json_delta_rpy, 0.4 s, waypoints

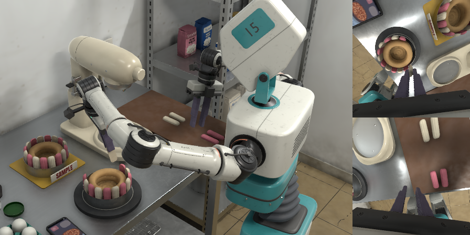R 346 -108 121, 4 23 -97, -56 -80 -22, 28. L 500 246 178, -5 -27 -96, 87 -49 9, 12. Camera -344 1414 1204, 38 -75 -54, -88 -47 3

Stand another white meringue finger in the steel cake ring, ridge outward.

{"right": {"position": {"x": -18.0, "y": -72.3, "z": -45.0}, "rotation": {"roll": -12.7, "pitch": 1.9, "yaw": 23.3}}, "left": {"position": {"x": 43.4, "y": 45.9, "z": 0.0}, "rotation": {"roll": 12.9, "pitch": -0.8, "yaw": 32.3}}}
